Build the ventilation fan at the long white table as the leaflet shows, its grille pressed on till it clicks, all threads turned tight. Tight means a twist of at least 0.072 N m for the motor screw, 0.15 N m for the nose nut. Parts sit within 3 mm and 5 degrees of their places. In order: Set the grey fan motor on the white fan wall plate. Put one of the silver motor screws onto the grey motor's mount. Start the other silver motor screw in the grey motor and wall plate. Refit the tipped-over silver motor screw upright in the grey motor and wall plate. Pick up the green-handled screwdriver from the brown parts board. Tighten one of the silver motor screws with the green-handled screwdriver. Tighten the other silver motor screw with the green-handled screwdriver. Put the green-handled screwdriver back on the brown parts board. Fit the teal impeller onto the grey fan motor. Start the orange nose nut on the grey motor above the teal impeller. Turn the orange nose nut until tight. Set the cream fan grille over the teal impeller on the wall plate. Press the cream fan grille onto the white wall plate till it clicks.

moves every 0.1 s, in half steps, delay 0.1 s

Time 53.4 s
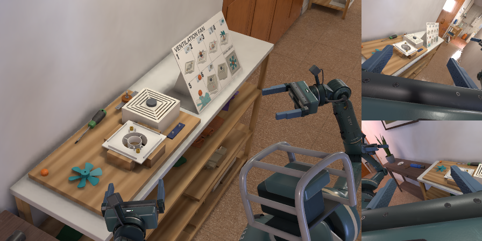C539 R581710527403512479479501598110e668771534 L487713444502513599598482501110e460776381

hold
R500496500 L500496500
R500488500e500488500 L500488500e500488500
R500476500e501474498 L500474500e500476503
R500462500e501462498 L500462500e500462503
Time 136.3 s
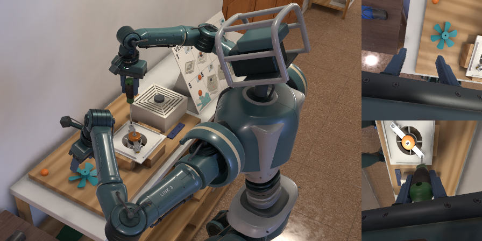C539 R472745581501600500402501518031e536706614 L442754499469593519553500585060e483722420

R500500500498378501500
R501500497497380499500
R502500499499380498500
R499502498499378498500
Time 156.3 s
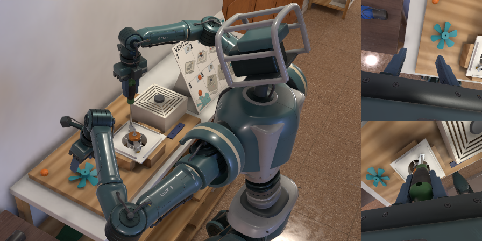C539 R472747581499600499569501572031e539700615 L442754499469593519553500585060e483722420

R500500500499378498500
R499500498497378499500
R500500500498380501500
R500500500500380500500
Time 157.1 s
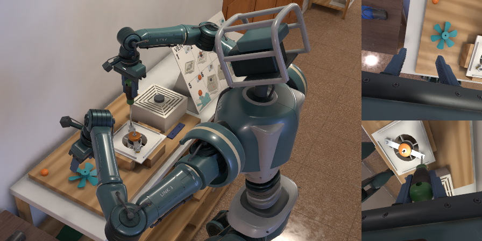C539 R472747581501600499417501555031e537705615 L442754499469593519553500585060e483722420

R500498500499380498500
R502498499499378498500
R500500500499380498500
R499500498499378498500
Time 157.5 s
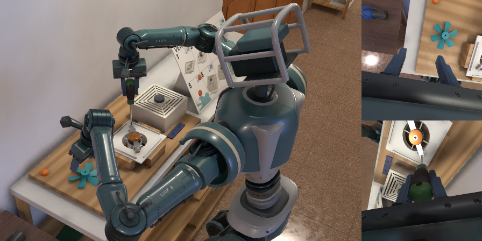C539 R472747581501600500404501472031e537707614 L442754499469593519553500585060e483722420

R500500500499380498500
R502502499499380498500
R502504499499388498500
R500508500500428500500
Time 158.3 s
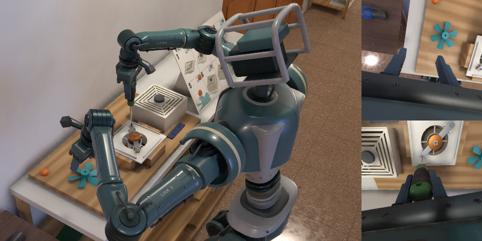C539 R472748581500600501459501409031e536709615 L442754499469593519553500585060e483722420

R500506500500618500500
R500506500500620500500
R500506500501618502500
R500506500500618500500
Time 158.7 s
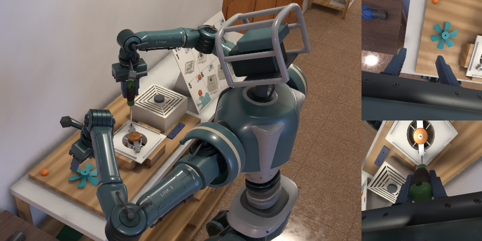C539 R472748581501600501402501478031e536708615 L442754499469593519553500585060e483722420

R500506500500618500500e503492501
R500506500501620502500
R500506500501620502500
R500506500499620503500
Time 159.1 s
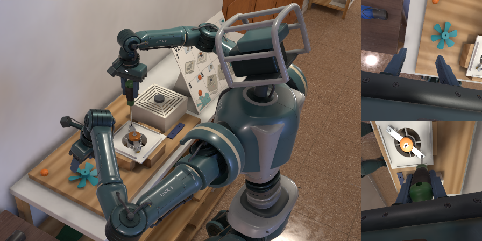C539 R472748581501600500413501549031e537706615 L442754499469593519553500585060e483723420

R498506501499620503500
R497506499499618503500
R497506499501618502500
R497506499501618502500
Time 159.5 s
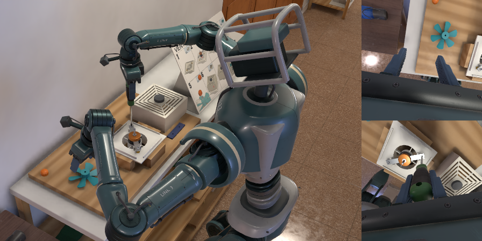C539 R472748581501600499479501598031e538705615 L442754499469593519553500585060e483723420

R497506499501618502500
R498506501501620502500
R498506501502612503500e506488503
R498506501501576502500
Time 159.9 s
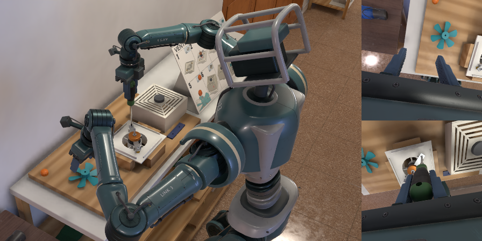C539 R472748581500600499557501582031e538703615 L442754499469593519553500585060e483723420

hold
hold
R498506501501504502500
hold
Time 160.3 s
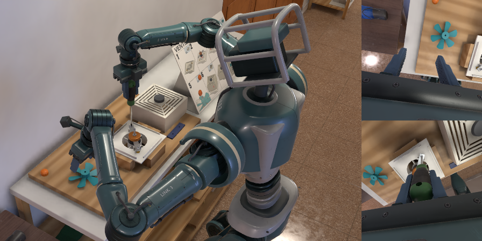C539 R472748581500600499573501568031e539702615 L442754499469593519553500585060e483722420

hold
R498506501501492502500
R498506501501482502500
R498498501
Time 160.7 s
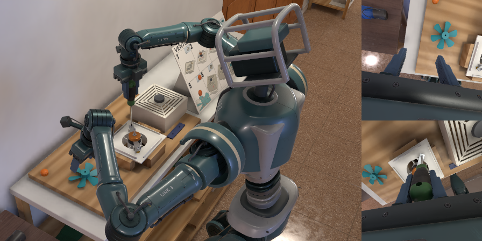C539 R472748581500600499571501571031e539702615 L442754499469593519553500585060e483722420

R498490501500494500500
R498482501
R499478498501496502500
R500470496501476502500
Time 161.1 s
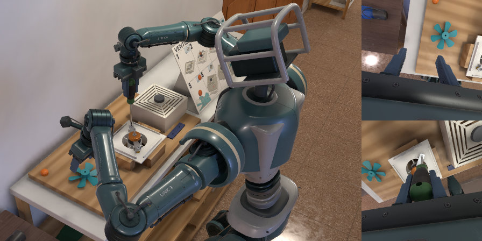C539 R472746581500600499567501574031e539701615 L442754499469593519553500585060e483722420

R501462495500452500500
R503462489499424498500
R503468485499404498500
R505474481500394500500
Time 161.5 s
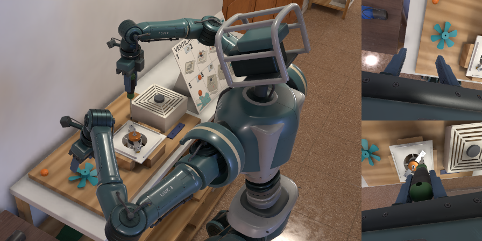C539 R472739579500600499532501595031e538699613 L442754499469593519553500585060e483722420

R506478478500390500500
R505484474499388498500
R506488471499390498500
R508492470499390498500e497490488
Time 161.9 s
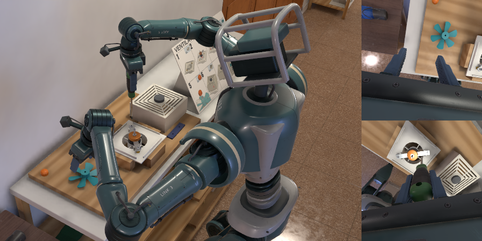C539 R473735574500600499455501589031e537698611 L442754499469593519553500585060e483722420

R508494470499390498500e499484487
R508496470500390500500e496492489
R508500470499390498500e495504491
R508504470499390498500e496498489
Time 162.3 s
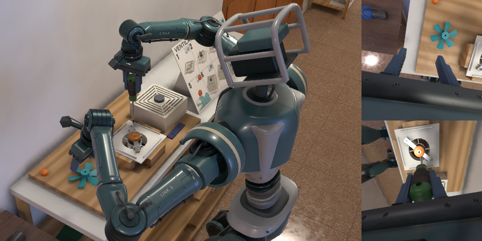C539 R476734567501600500402501521031e536697608 L442754499469593519553500585060e483722420

R508504470499390498500e497492488
R508504470499392498500e497498490
R508506470499390498500
R506508471499390498500
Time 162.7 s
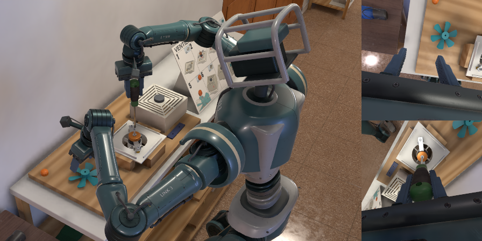C539 R477735562501600501411501455031e535696606 L442753499469593519553500585060e483723420

R506508471499390498500e496498489
R507510473499390498500e497494490
R509510472499390498500e495504491
R506514471497392499500e491516492
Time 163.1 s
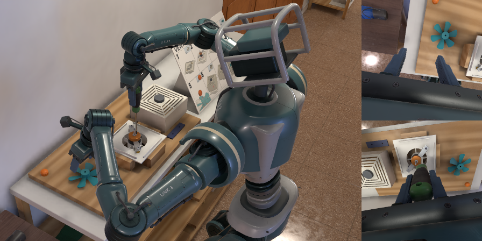C539 R479737556501600501470501405031e534697604 L442754499469593519553500585060e483722420

R506518471499396498500
R507524473499412498500
R507528475499436498500
R504526486499464498500
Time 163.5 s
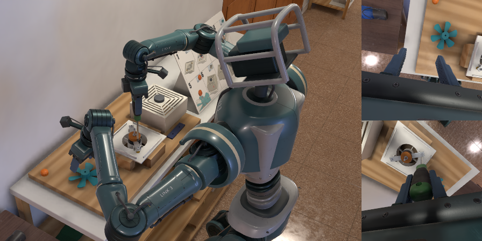C539 R480742549501600501541500409031e531702602 L442754499469593519553500585060e483723420

R501522495
hold
hold
hold
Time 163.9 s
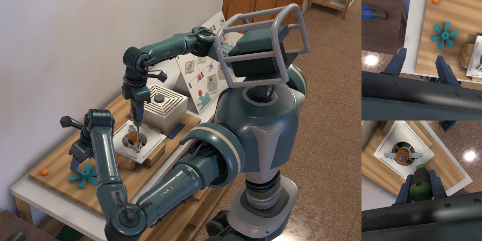C539 R480745549501600501546500411031e531703602 L442754499469593519553500585060e483723420

R500504507
R499508514
R498510513
R500508507
R499508503
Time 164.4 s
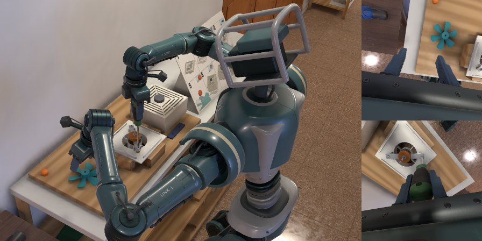C539 R480746551501600501546500411031e531704603 L442754499469593519553500585060e483723420

R500508500
R500508500
R501508502
R501508502
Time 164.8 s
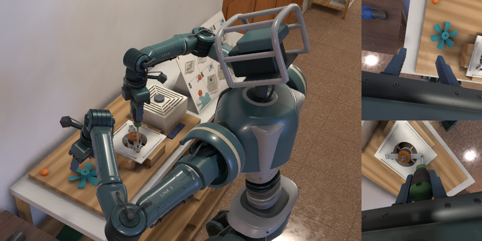C539 R480747551501600501546500411031e531705604 L442754499469593519553500585060e483723420

hold
hold
R499508503502546499500
R499508503502592499500
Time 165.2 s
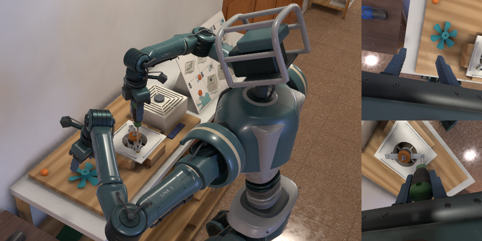C539 R480747551501600500536500407031e531705604 L442754499469593519553500585060e483723420

R500508504502614499500
R502508503502616499500
R502508503500618500500
R503508501502618499500
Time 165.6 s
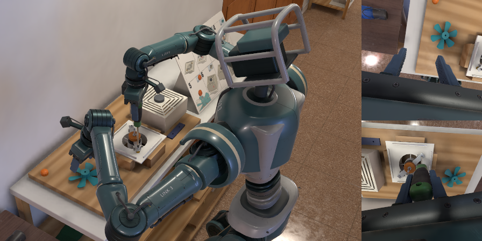C539 R480747551501600500466500406031e532703604 L442754499469593519553500585060e483723420

R503508501502618499500e505484501
R502508499502618499500e507480500
R503508501500616500500e507480500
R502508499500616500500
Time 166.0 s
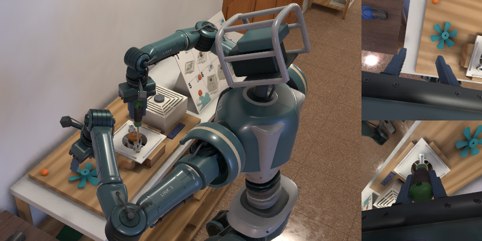C539 R480747552501600499407500462031e533700605 L442754499469593519553500585060e483722420

R502508499500618500500
R501508497500618500500
R501508497500618500500
R499506498500616500500
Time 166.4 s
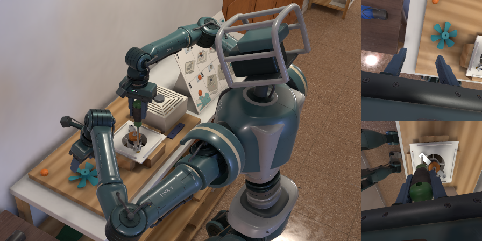C539 R481747551500600499410500543031e535696604 L442754499469593519553500585060e483723420

R499506498501618502500
R499506498501618502500
R499506498501618502500e509470488
R497506499501616502500
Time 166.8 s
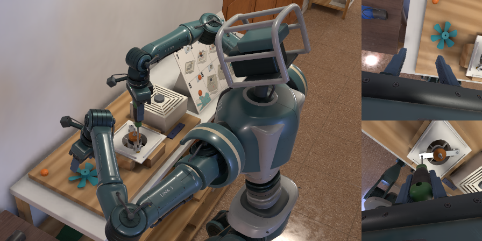C539 R481747551500600499471501596031e536691603 L442754499469593519553500585060e483723420

R497506499501618502500
R497506499501618502500
R497506499504618502500
R497506499504618502500
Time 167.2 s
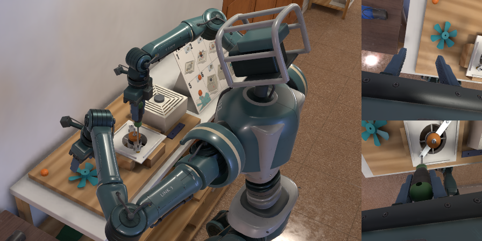C539 R481747551499600500560501580031e538684599 L442754499469593519553500585060e483723420

R496506500503618501500
R495506503503618501500e509470472
R497506502503616501500
R498504504504610502500
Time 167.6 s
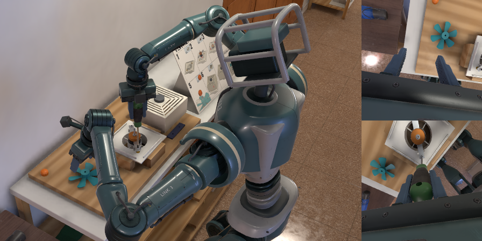C539 R480748550500600500598500519031e539680595 L442754499469593519553500585060e483722420

R498504504504572502500
hold
hold
hold
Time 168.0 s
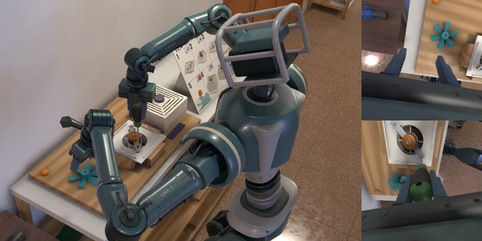C539 R480748550500600500598500478031e541677592 L442754499469593519553500585060e483722420

R499496503503492501500
R499490503503476501500
R498490501503438501500
R502494499500402500500
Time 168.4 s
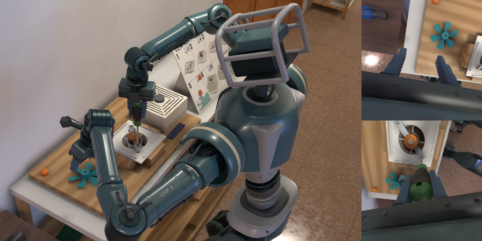C539 R480746551500600501600500490031e541677592 L442754499469593519553500585060e483722420

R502500499499384498500
R502500499499380498500
R502500499500380500500
R502500499500378500500
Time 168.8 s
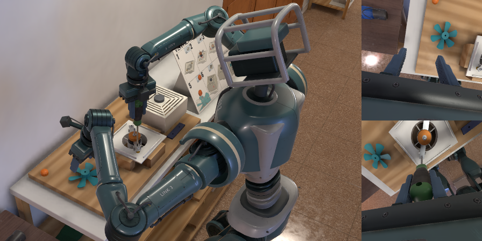C539 R480746551499600501575500566031e539682597 L442754499469593519553500585060e483722420

R501500502499378498500
R499500503499380498500
R501500502500380500500
R501500502500380500500e494522510
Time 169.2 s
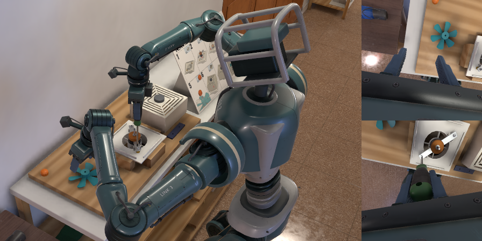C539 R481746551499600500497500600031e537688602 L442754499469593519553500585060e483722420

R500500500499380498500
R498500501499380498500
R499502503499380498500
R501500502499380498500
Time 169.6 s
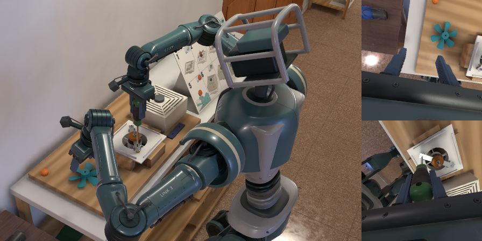C539 R480746551500600499422500562031e535693604 L442754499469593519553500585060e483723420

R500500500500380500500
R499500498500378500500
R497500499499378498500
R497500499499380498500e495512499
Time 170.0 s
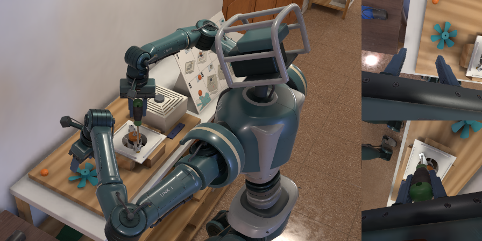C539 R480746552501600499405500470031e533699604 L442754499469593519553500585060e483723420

R499500498499380498500
R499500498500378500500
R499502498500378500500
R500504500499388498500
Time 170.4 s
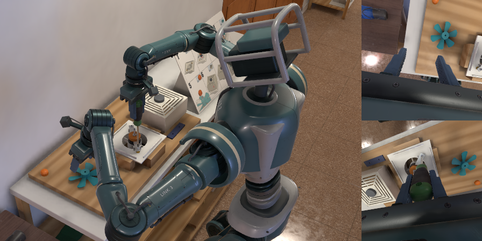C539 R480746551501600500452500412031e532701604 L442754499469593519553500585060e483722420

R500508500499428498500
R500512500500478500500
R500510500501544502500
R501506502502594499500
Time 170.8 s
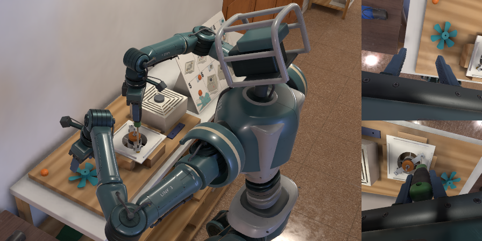C539 R480747551501600500488500401031e532704604 L442754499469593519553500585060e483722420

R501506502502620499500
R501508502500626500500
R504506502500624500500e507484505
R503506501500624500500
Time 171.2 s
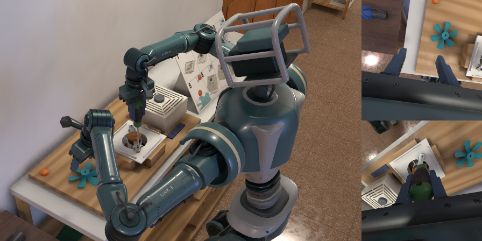C539 R480748551501600499419500442031e532702605 L442754499469593519553500585060e483722420

R502506499500626500500
R502506499500624500500
R502506499500626500500
R500506500500626500500e509474495
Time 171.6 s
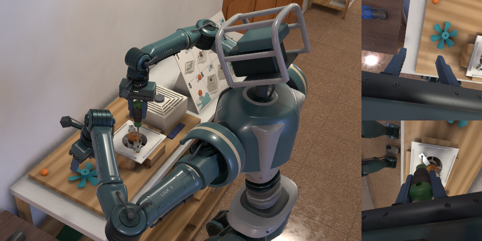C539 R481748551500600499403500526031e534698605 L442754499469593519553500585060e483722420

R499506498501624502500
R499506498501624502500
R499504498501626502500
R497504499501626502500
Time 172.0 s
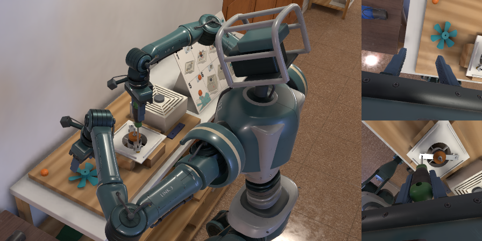C539 R481748551500600499459501591031e536693603 L442754499469593519553500585060e483723420

R497504499501624502500
R497504499501624502500
R497504499502624503500e509466479
R497504499504626502500
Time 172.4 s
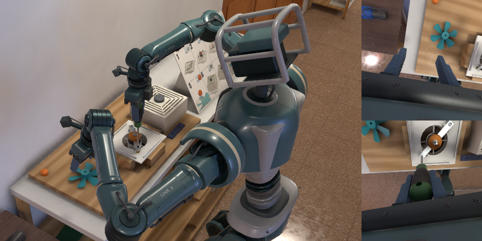C539 R481748551499600499545501589031e537688601 L442754499469593519553500585060e483723420

R496504500503624501500
R495504503501624502500
R498504504501624502500
R498504504504618502500
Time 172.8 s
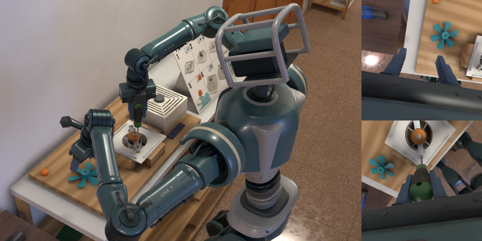C539 R480748551500600500598500522031e539682597 L442754499469593519553500585060e483722420

R497504502503576501500
R497504502503532501500
hold
R499504503
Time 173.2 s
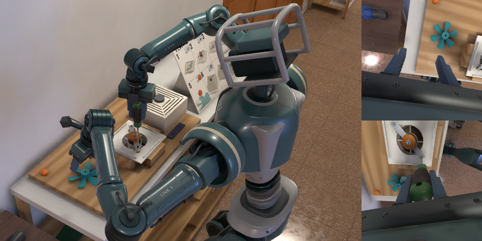C539 R480748550500600500597500477031e540679593 L442754499469593519553500585060e483722420

R499502503503498501500
R499496503503490501500
R499488503503476501500
R499488503503440501500 L500500500
R502494499500402500500
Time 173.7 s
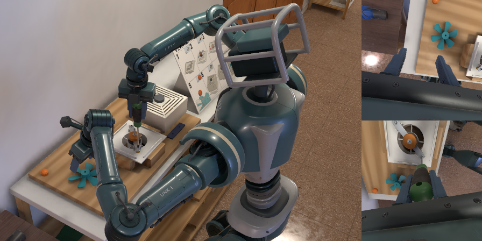C539 R480747551500600501599500485031e540679594 L442754499469593519553500585060e483722420

R502500499499384498500e494522522
R503500501499380498500
R502500499500378500500
R502500499500380500500
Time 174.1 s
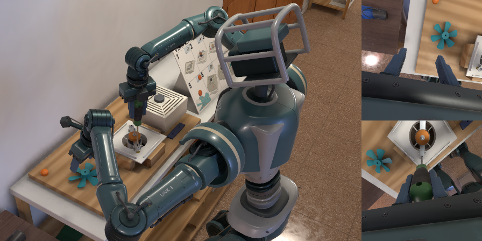C539 R480746551499600501581500558031e539683598 L442754499469593519553500585060e483723420

R500500500499378498500
R501500502499380498500
R501500502499380498500
R501500502499380498500
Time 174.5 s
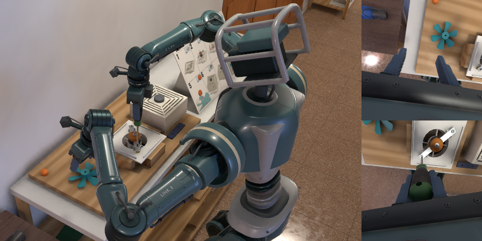C539 R481746551499600500508500600031e537689602 L442754499469593519553500585060e483723420

R498500501499380498500
R498500501499380498500e495520507
R500500500500378500500
R500500500500378500500
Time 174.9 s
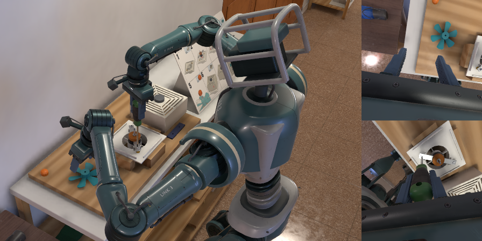C539 R480746551500600499429501570031e535694604 L442754499469593519553500585060e483722420

R498500501499378498500
R498500501499380498500
R500500500499380498500
R500500500499378498500
